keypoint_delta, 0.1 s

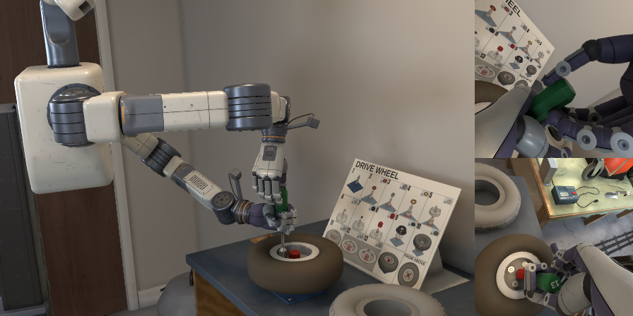R 84 455 1442, 13 94 31, -38 34 -86, 25, tips 15 28 124, 22 69 125, 4 66 125, -12 62 122, -28 64 109. L 106 506 1383, 35 3 -94, -93 -5 -35, 14, tips 15 -7 124, 20 -37 70, 5 -36 69, -10 -34 62, -21 -40 53. Base. Camera 1562, -1 24 97, 100 6 0

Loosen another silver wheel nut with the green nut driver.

R490499506522505472518495505t500501500i500499499r500500500 L501500500495500499504500502t499500500i500498496m500498495r500497498l500500500 B500500500
